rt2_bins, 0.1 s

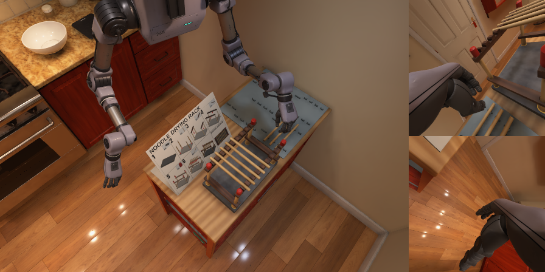R 299 -495 46, -40 -46 -79, 91 -8 -41, 96, tips 15 -12 123, 26 105 124, 5 106 125, -16 106 122, -40 102 103. L 531 294 173, 7 -9 -99, -98 16 -8, 20, tips 15 -29 124, 22 -64 125, 5 -64 125, -11 -40 66, -27 -38 59. Base. Camera 933 -335 1204, -44 25 -86, 48 88 0

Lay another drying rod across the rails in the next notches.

0 128 128 128 128 128 128 0 128 128 128 128 128 128 128 128 128 128 128 128 128 128 128 129 140 116 130 130 142 201 128 127 128 128 128 128 128 128 128 128 128 128 128 128 128 128 128 128
